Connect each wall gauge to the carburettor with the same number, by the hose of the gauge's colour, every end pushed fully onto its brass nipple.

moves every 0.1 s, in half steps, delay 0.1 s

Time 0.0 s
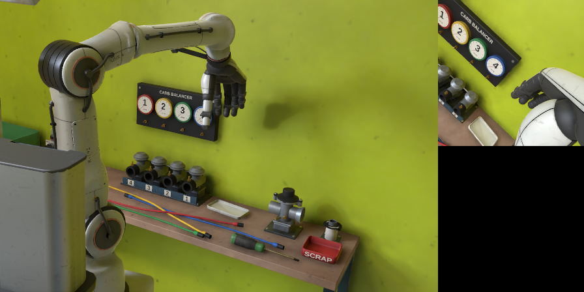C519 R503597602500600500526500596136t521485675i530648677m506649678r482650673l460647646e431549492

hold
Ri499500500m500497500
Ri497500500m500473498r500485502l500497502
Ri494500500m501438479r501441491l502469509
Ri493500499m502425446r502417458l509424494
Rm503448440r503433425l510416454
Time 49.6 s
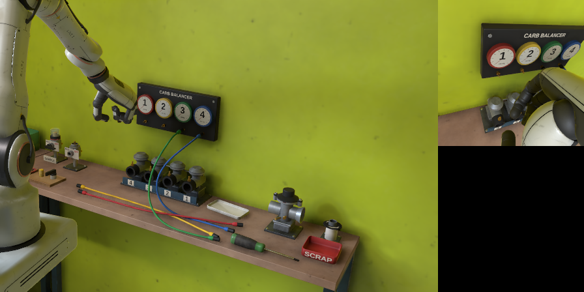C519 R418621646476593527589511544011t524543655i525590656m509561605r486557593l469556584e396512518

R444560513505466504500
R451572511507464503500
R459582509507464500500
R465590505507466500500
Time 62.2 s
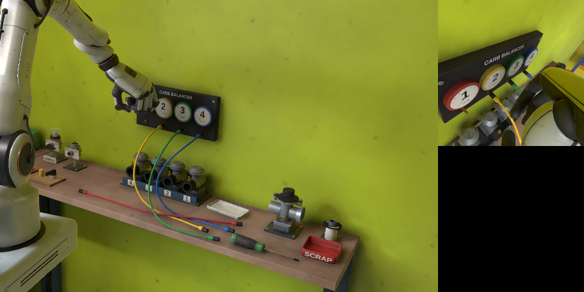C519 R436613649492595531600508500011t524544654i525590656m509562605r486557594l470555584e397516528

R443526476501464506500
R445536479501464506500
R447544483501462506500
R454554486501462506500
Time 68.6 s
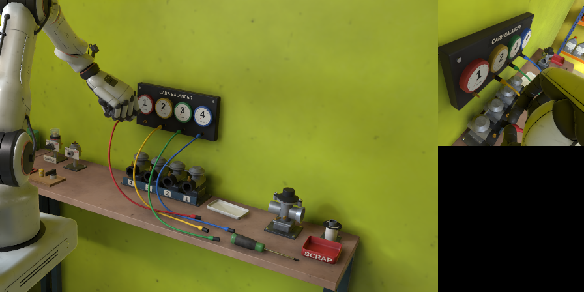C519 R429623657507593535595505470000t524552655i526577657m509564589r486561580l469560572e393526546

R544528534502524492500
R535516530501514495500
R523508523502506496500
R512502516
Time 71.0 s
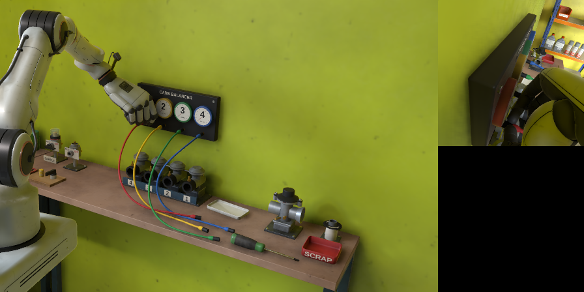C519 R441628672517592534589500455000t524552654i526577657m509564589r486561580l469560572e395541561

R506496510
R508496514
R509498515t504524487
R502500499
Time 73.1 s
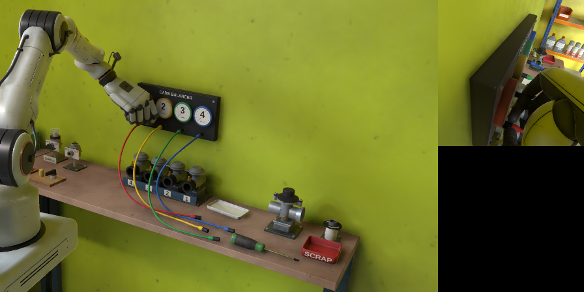C519 R441628672517592535589500455003t523548655i526582657m509564589r486561580l469560572e395541561

Ri499506500m500497511r500495507l501497508
Rm499500509r500498507l500499505
R501496497m499501506r500499507l500500504
R499490494t500501500l500500502
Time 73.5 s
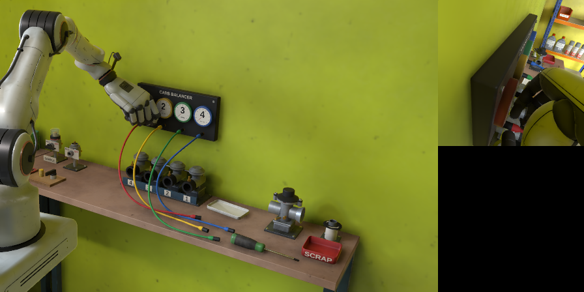C519 R442628672517592535589500455011t524543655i525590657m509561603r486557590l469557581e395541561

R498482492m500500502r500500503l501500502
R497470483498498501500l501500502
R498462473497496502500r500500501l501500502
R505454455493488500500l500499502
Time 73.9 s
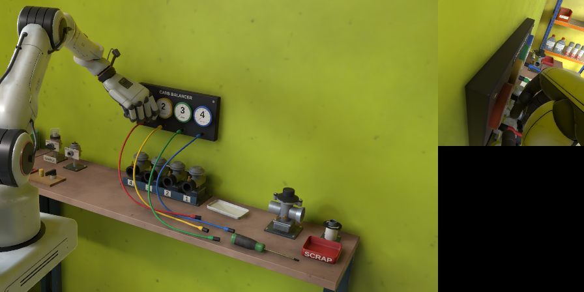C519 R441622669516593534590500457010t524544655i525590657m509561605r486557593l470557583e395537557

R513456441490480499500
R523460425486474499500
R530464414483470499500l501500500
R535472411482466497500
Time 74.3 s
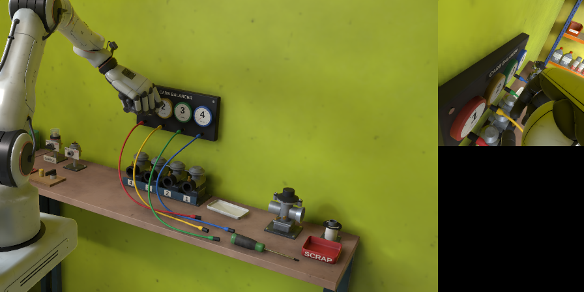C519 R444615656512595528596496472010t524544655i525590657m509561605r486557594l469556584e396527546

R542480411484466496500
R552490412484468496500
R559498415484470496500
R566506416484468496500
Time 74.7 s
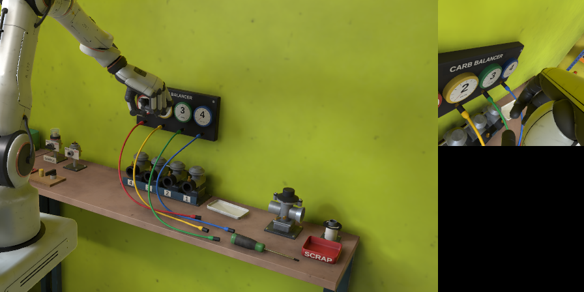C519 R456612635509598518600491501010t524544655i525590657m509561605r486557594l470556584e399514523

R568510419485468495500
R572516421487470494500
R574524425487470494500
R575530427486468492500
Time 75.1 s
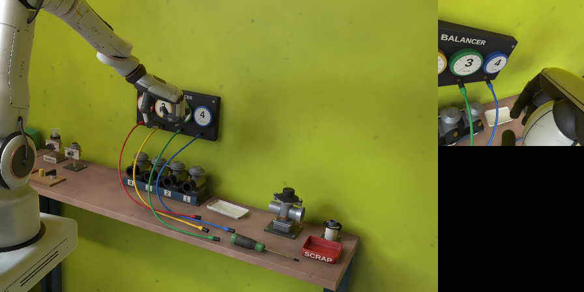C519 R471616618509599510596489527010t524544655i525590657m509561605r486557594l470556584e401511512

R576536428486468492500
R572540430489468493500
R568546435489468493500
R565552437489468493500
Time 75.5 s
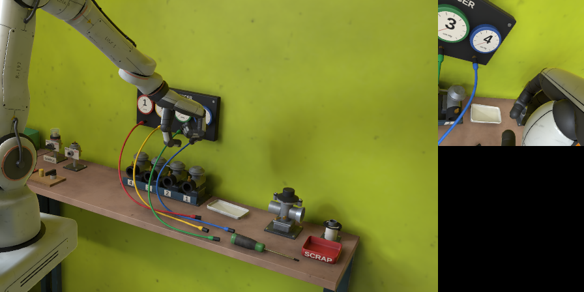C519 R487625603512599502585488551010t524544655i525590657m509561605r486557594l470556584e404510508

R563560438487468494500
R557564444488468496500
R553568449490466495500
R549574449490466495500
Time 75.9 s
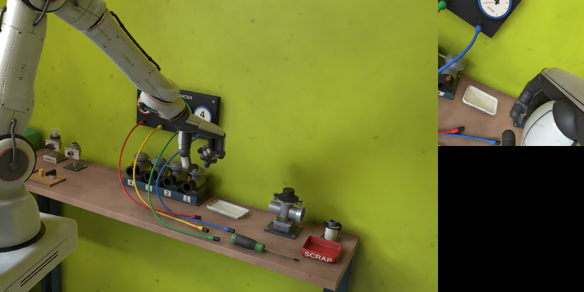C519 R500640590516599497569491572010t524544655i525590657m509561605r486557594l470556584e413512511

R545578451491466496500
R544582452492464498500
R539584456492466498500
R534586456495468499500
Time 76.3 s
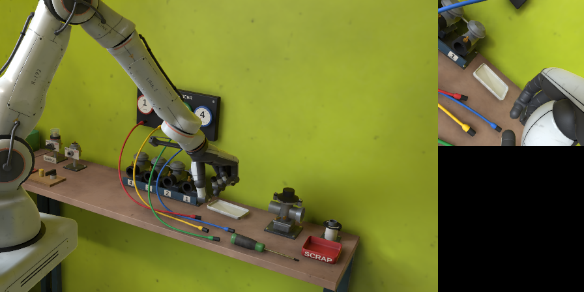C519 R509658580519598494547496588010t524544655i525590657m509561605r486557594l470556584e428519515

R529584459495470499500
R521574469496476498500
R511560479499484498500
R504538491
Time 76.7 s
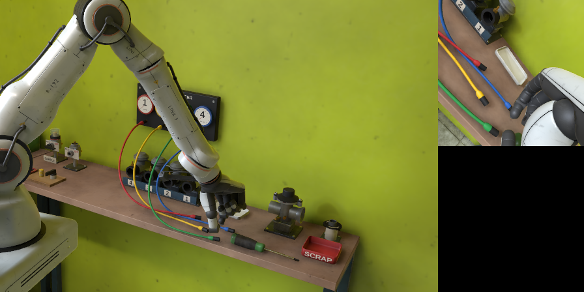C519 R514675573521598495529499596010t524544655i525590657m509561605r486557594l470556584e442527517

R501520497
R497506499
R497502499
hold
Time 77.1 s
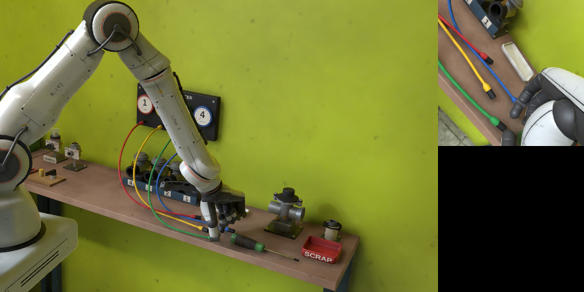C519 R514678573521598495529499596010t524544655i525590657m509561605r486557594l470556584e444529517

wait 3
R497498499
R496498500
hold
hold
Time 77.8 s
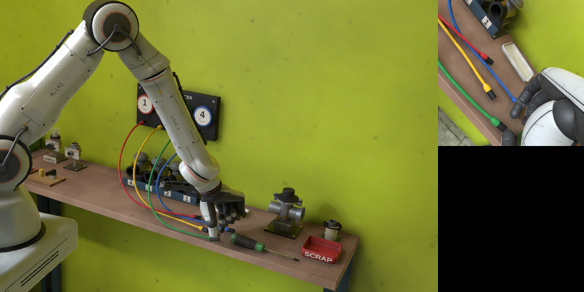C519 R514678573521598495529499596010t524544655i525590657m509561605r486557594l470556584e444529517

hold
R497500499
R494502501501498502500
R491506501
R493506500500498500500
R491506501500498500500
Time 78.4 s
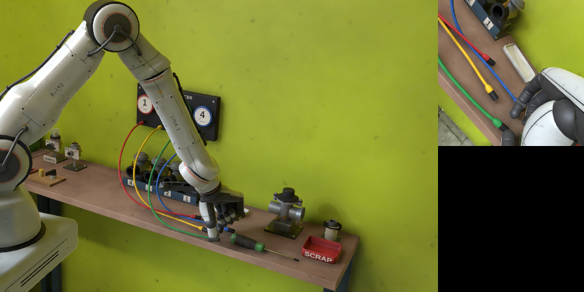C519 R513679573520598495528499596010t524544655i525590657m509561605r486557594l470556584e445530518

R491506501
R491506501
R494506501
R496508500
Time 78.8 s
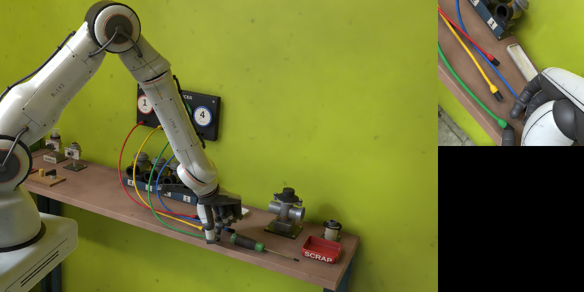C519 R512681574520598495527499596010t524544655i525590657m509561605r486557594l470556584e445530518

R497510499
R497510499
R499498498
hold
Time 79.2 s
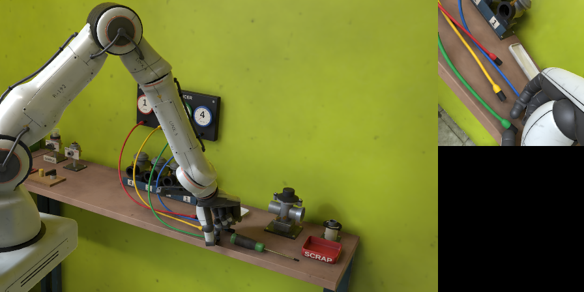C519 R511682574520598496527499596010t524544655i525589656m509561605r486557594l470556584e446531519

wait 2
Ri500500499
hold
Rt500501500i500498500
R497498499t500505500i500495500
hold
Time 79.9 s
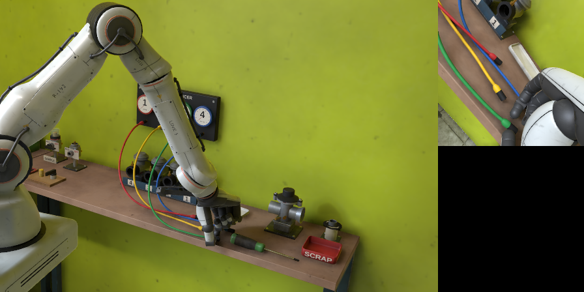C519 R511682574520598495528499596009t524544655i525589657m509561605r486557594l470556584e446531519

Ri501495500
Rt500502500i501495500
Rt500502500i501495500
Rt500503500i500495500
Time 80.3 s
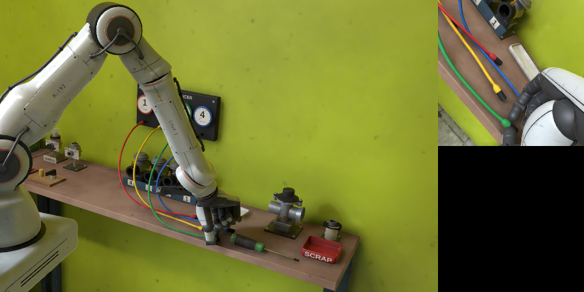C519 R511682574520598495527499596001t524550655i526582657m509561605r486557594l470556584e446531519

Rt500504500i500495500
Rt500504500i500495500
Rt500501498i500498498
Rt501505497i501494496m500500497r500500496l500500497
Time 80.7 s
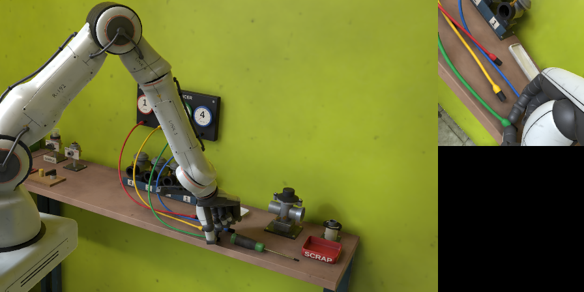C519 R511682574520598496527499596000t524552655i526579657m509561605r486557594l470556584e446531519

Rt501503498i501496497m500500495l500500496
Rt501504498i501496498r500500496
Rt501505498i501495498m500500496r500501496l501501497
Rm500500496r500501496l501501497
